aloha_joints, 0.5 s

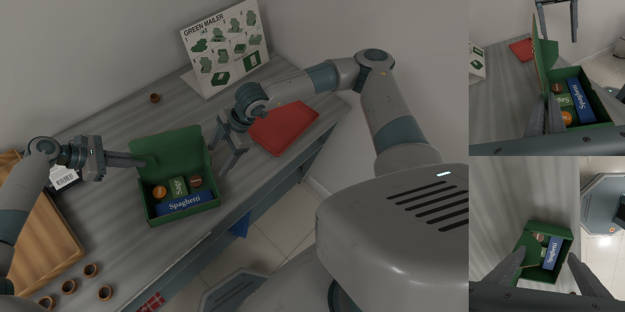R joints 81 43 -92 123 -100 67 -1, 511 -95 190, 6 33 -94, -99 15 -1, 90. L joints 64 40 -73 79 125 -68 -80, 630 111 179, -18 -80 -57, -97 23 0, 7. Torso joints 797. Base. Camera 127 155 961, 41 -34 -85, -54 -84 7
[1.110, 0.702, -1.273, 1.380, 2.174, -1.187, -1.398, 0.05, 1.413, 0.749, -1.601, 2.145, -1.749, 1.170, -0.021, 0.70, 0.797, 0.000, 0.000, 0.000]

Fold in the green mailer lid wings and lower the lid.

[0.948, 0.888, -1.216, 1.752, 1.993, -0.815, -1.580, 0.00, 1.348, 0.742, -1.629, 2.230, -1.868, 1.155, 0.077, 0.70, 0.797, 0.000, 0.000, 0.000]
